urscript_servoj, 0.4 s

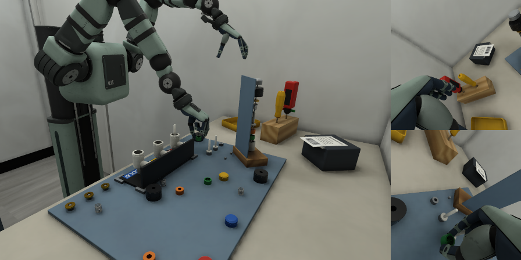R joints 142 -4 17 118 13 13 8, 510 -112 63, 0 -1 -100, 100 7 0, 8, tips 13 25 104, 13 53 105, 5 37 55, -8 34 50. L joints 159 4 27 87 30 -34 -6, 571 116 318, 0 0 -100, -100 0 0, 81, tips 13 10 103, 18 -89 104, 3 -89 105, -11 -90 102. Torso joints 650. Base. Camera 691 -817 352, -25 91 -34, 96 27 2
servoj([2.4718, -0.0704, 0.2913, 2.0568, 0.2351, 0.2232, 0.1389]) # right
rq_move(231) # right
set_thumb([0.013, 0.025, 0.104]) # right
set_index([0.013, 0.053, 0.105]) # right
set_middle([0.005, 0.037, 0.055]) # right
set_ring([-0.008, 0.034, 0.050]) # right
servoj([2.7669, 0.0676, 0.4689, 1.5179, 0.5267, -0.5943, -0.1093]) # left
rq_move(0) # left
set_thumb([0.013, 0.010, 0.103]) # left
set_index([0.018, -0.089, 0.104]) # left
set_middle([0.003, -0.089, 0.105]) # left
set_ring([-0.011, -0.090, 0.102]) # left
set_torso([0.650])
set_base([0.000, 0.000, 0.0000])

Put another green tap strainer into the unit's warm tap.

servoj([2.6874, 0.0964, 0.1755, 2.1300, 0.1859, 0.0837, -0.0100]) # right
rq_move(255) # right
set_thumb([0.013, 0.030, 0.103]) # right
set_index([0.014, 0.047, 0.103]) # right
set_ring([-0.008, 0.035, 0.049]) # right
servoj([2.7653, 0.0669, 0.4685, 1.5159, 0.5265, -0.5947, -0.1096]) # left
set_base([0.000, 0.000, 0.0003])
